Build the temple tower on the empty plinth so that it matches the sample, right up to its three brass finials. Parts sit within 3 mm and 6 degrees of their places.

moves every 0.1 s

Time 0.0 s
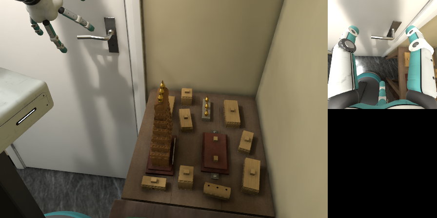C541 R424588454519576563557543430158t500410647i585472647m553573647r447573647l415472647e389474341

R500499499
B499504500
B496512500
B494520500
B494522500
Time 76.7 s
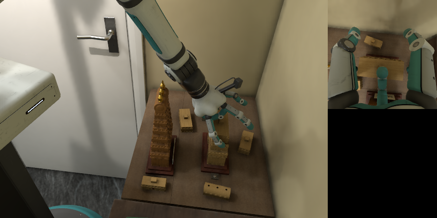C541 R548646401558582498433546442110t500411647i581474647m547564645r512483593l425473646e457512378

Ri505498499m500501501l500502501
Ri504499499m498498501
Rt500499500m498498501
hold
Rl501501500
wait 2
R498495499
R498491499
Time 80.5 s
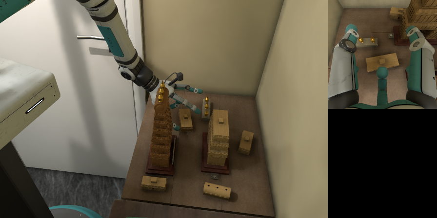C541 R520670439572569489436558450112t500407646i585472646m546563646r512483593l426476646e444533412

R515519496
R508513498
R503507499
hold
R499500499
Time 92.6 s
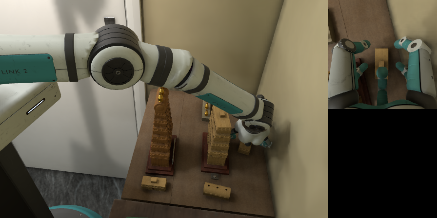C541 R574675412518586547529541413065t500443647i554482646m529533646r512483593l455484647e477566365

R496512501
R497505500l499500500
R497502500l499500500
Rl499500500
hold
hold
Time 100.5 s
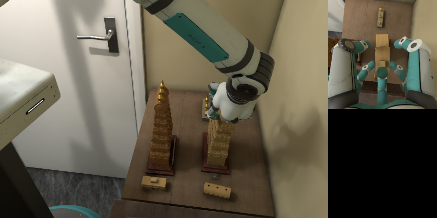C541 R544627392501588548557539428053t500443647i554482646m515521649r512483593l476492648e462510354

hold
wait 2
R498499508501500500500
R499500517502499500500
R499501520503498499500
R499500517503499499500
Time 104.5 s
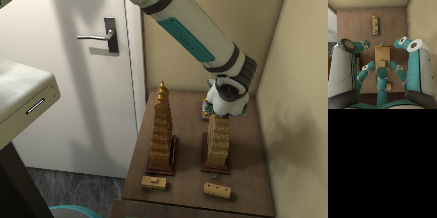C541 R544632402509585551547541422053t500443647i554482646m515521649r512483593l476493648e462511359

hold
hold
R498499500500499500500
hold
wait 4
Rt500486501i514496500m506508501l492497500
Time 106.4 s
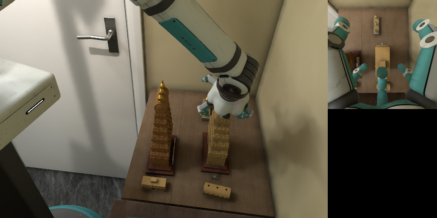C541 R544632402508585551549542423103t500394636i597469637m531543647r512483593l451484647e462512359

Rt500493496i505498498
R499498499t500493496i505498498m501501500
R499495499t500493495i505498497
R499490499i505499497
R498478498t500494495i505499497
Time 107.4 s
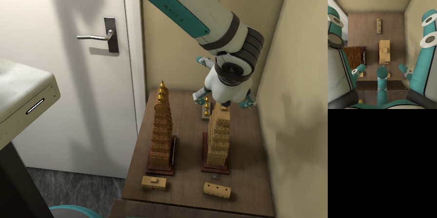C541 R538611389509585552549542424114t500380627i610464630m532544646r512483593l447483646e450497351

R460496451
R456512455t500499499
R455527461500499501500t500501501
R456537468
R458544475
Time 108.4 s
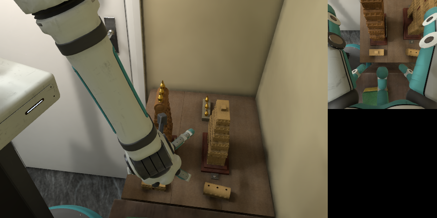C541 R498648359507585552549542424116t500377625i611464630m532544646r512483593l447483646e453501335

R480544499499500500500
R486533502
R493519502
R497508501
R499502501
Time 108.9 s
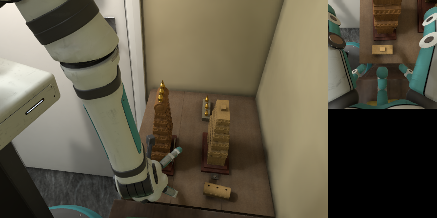C541 R492663360507586551549542423116t500377625i611464630m532544646r512483593l447483646e461511333

hold
hold
R499499499
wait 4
R500504506
R501510513
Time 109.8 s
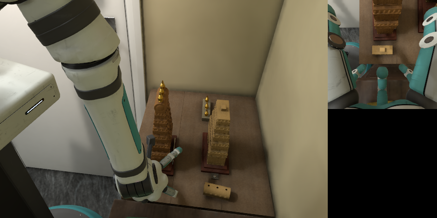C541 R492664361507586551549542423116t500377625i611464630m532544646r512483593l447483646e462512334

R502518520
R502522524
R501522521
R501519514
R500513507
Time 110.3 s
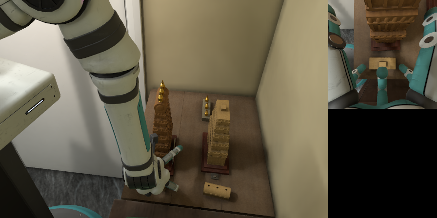C541 R493675371507586551549542423116t500377625i611464630m532544646r512483593l447483646e468522341

R500507503
hold
hold
hold
R499499500m493490500l512504500
hold
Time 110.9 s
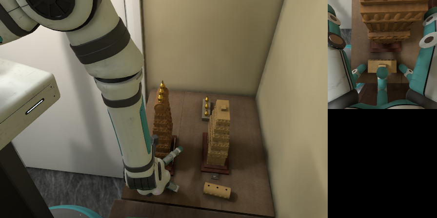C541 R493677372507586551549542423115t500377625i611464630m532543647r512483593l449484646e469523342

Rm493490500l512504500
Rm496494500l507502500
Rm494492500l510503500
Rm491490499l512504499
Rm489490497l513505498
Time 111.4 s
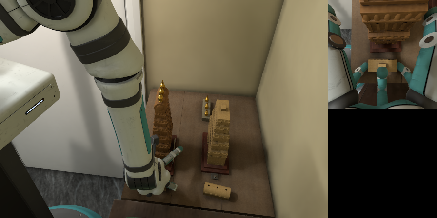C541 R493677372507586551549542423110t500377625i611464630m528535648r512483593l458485648e469523342

Rm486489496l515508496
Rm485490495l515510495
Rm484491495l514512495
hold
hold
R498497500
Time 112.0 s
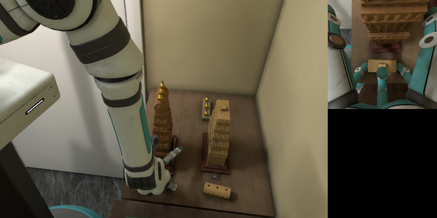C541 R493677372507586551549541423109t500377625i611464630m526536648r512483593l457486648e469523342

R498493499
R499484498499500499500
R501475495499501497500
R505463488500503495500
R508454480500505494500
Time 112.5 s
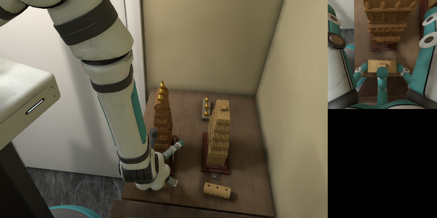C541 R495667370511586550549539422110t500377625i611464630m525537648r512483593l457486648e464514341

R512450474499506493500
R514450472498508492500
R517451474497514493500
R518453478495521496500
R519455484495526498500
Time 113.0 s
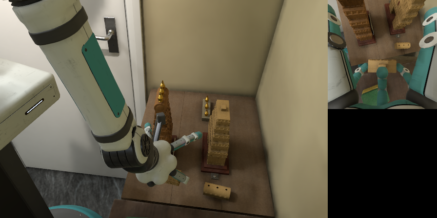C541 R504641356532586540534530411110t500377625i611464630m525537648r512483593l457486648e445493338

R520457490496528498500
R522459499498529497500
R522460508500529497500
R521465522502530499500
R521471534504530500500
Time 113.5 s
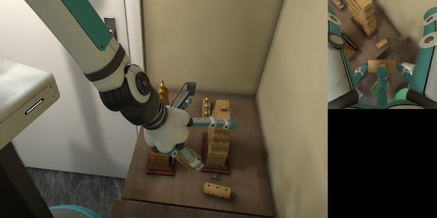C541 R516620357550585516483527405110t500377625i611464630m525537648r512483593l457486648e428482348

R520479542505530500500
R517486546507530501500
R515492551508530502500
R515498554508529502500
R516504556508527502500
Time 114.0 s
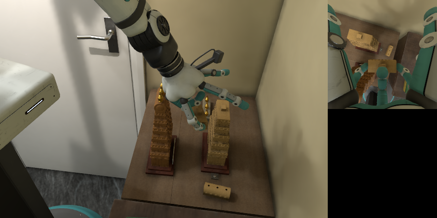C541 R526614383551586497435536433110t500377625i611464630m525538648r512483593l457486648e430484362

R517508554507522501500
R518510544505512500500
R517510530502502499500
R512507514
R507503504
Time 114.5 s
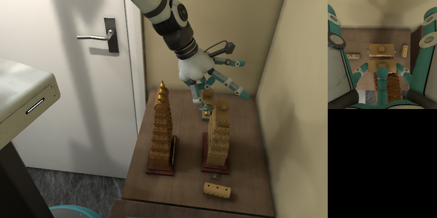C541 R535620403549587493423539450110t500377625i611464630m525538648r512483593l457486648e439493374

R502500500
hold
hold
hold
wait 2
R508500498502500498500
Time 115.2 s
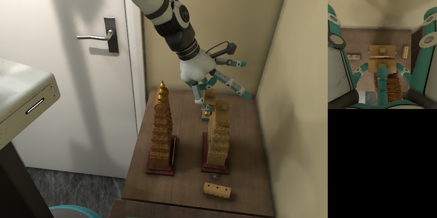C541 R536620403549587494423540449110t500377625i611464630m525538648r512483593l457486648e440494374

R517501496503500496500
R519501495503500495500
R516500496502500495500
R512500497502500497500
R509500497
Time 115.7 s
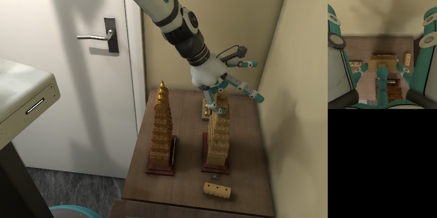C541 R545621402555584497426547451110t500377625i611464630m525538648r512483593l457486648e444497373

R505500498
R501501499500500499500
R499502500
R498502500
R498502500
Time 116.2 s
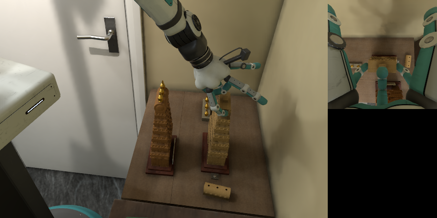C541 R546623401556583498427548451110t500377625i611464630m525538648r512483593l457486648e446498373

R498503499
R499505500
R500505500
R499503500
hold
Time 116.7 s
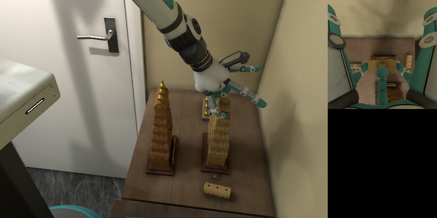C541 R547625401556583498427548451110t500377625i611464630m525537648r512483593l457487648e447499374

hold
hold
Rt500519515i495502504m508512500l486496500
Rt500529520i485505511m509513501l485495501
Rt500529519i485505511m510514501l484494501
Rt500525511i484505510m507508499l490496499
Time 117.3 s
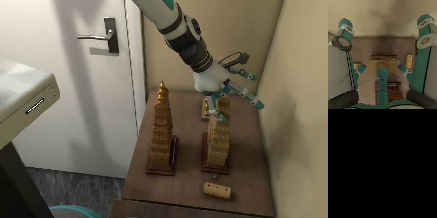C541 R547625402555583498427548451102t500402643i601467638m533548649r512483593l444483649e447499374

Rt500519506i484505508m502500498l500499498
Rt500515503i483505507m499497498l503501498
Rt500515502i483506507m498496499l504501499
Rt500514500i484505505
Rt500513499i487505503
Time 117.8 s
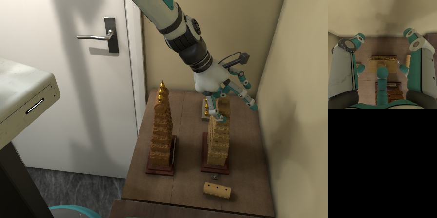C541 R547625401556583498427548451084t500428649i578475648m534547647r512483593l445482647e447499374

Rt500512498i491503501
Rt500510498i493502500
Ri493502500
Ri493502500
R499495499i493502499
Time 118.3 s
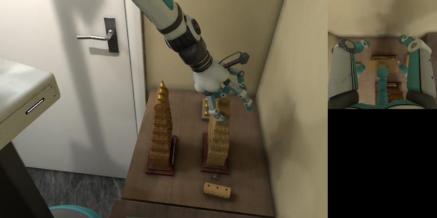C541 R546625401556583498427548451074t500442647i565479649m533546647r512483593l445482647e447499374

R498490499500499499500i494502499
R498479497500496497500i495502499
R497472492500492496500i495502499
R494478474497485496500i495502498
R492491458494478497500
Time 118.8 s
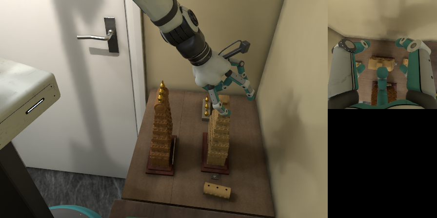C541 R546616397560580503436550442074t500442647i557482648m533546647r512483593l445482647e441493368

R492507454493475500500
R493519459493476502500
R494527464494475503500
R494529466495473504500
R493531467496473505500
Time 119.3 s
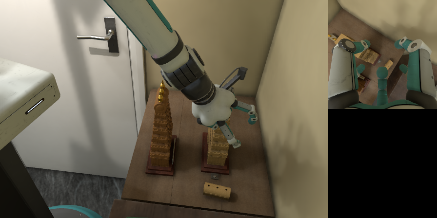C541 R543626376551583521470540413074t500442647i555483646m533546647r512483593l445482647e447494355

R494532468496473505500
R494535470497472505500
R495537472497472506500
R495539476497473506500
R496540480498474506500
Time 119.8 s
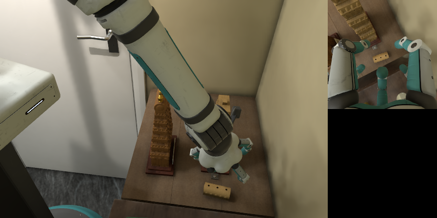C541 R540646362527589536513533407074t500442647i555483646m533546647r512483593l445482647e460509343

R497537487498478505500
R498531493498483504500
R499520499499490502500
R499510501500495501500
R499503501500498500500
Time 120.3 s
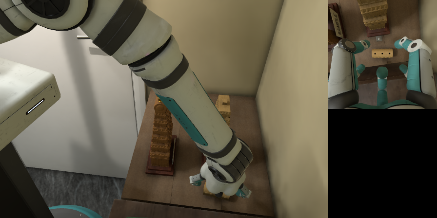C541 R539660358511591539536533413074t500442647i555483646m533546647r512483593l445482647e469523340

hold
hold
hold
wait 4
R500505503
R502513507
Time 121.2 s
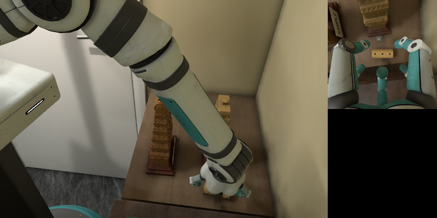C541 R539661359511591539537533413074t500442647i555483646m533546647r512483593l445482647e469524340

R503522512
R503527514
R502526512
R501521508
R500513504500500499500
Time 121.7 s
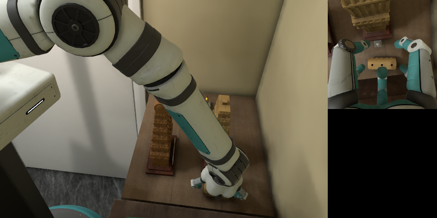C541 R541674365510591539537533413074t500442647i555483646m533546647r512483593l445482647e474534343

R499507502
hold
hold
hold
Rm492489500l514504500
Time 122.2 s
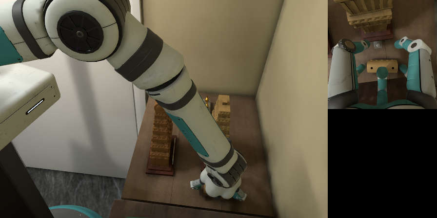C541 R541676366511591539537533413074t500442647i555483646m533546647r512483593l445482647e475536344

hold
Rm493490500
hold
Rm496494499l506503499
Rm494491499l509505498
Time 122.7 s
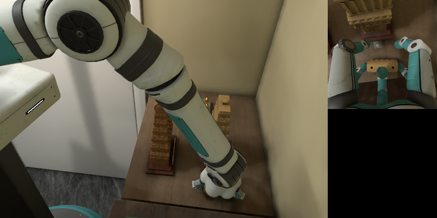C541 R541676366511591539537533413067t500442647i555483646m528537647r512483593l456485647e475536344

Rm491489498l512506497
Rm489489497l514508496
Rm487489496l515509496
Rm486490496
hold
hold
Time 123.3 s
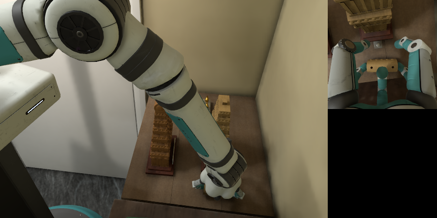C541 R541676366511591539537533413066t500442647i555483646m527536648r512483593l457485647e475536344

R499497500
R499493500
R498483500500501499500
R497473500500504498500
R496460501501513496500
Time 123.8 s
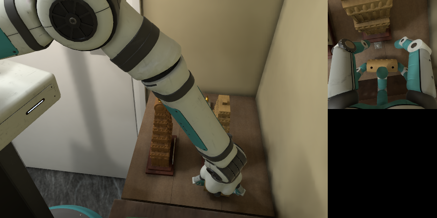C541 R541670366513591539535532412066t500442647i555483646m527536648r512483593l457485647e472530344

R494451503502520495500
R492448505501524494500
R490450506500525494500
R490453508499525494500
R490456510498525495500
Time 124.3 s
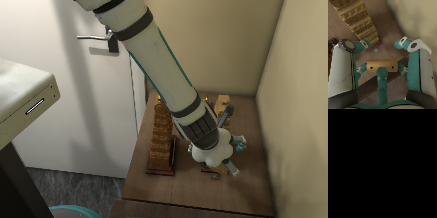C541 R538644368538588528499531405066t500442647i555483646m527536648r512483593l457485647e457504349

R490458512499524496500
R490460513499523496500
R491468512499519496500
R493476511500514497500
R494480510500512498500
